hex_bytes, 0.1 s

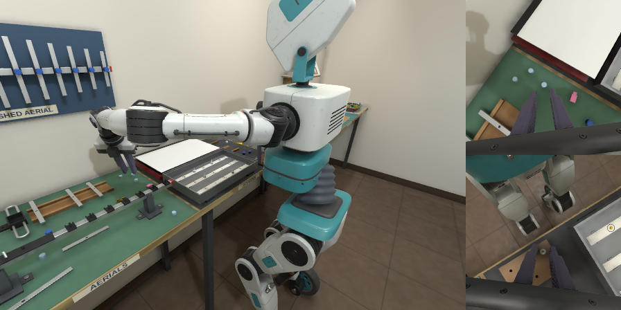R 166 480 977, 4 98 -20, -98 0 -18, 24. L -401 434 759, -1 93 38, 100 1 1, 26. Base. Camera 1306, 1 42 91, 100 -3 0

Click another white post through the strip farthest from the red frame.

7FF800808800800800FF9800800800800800800CCD800800800
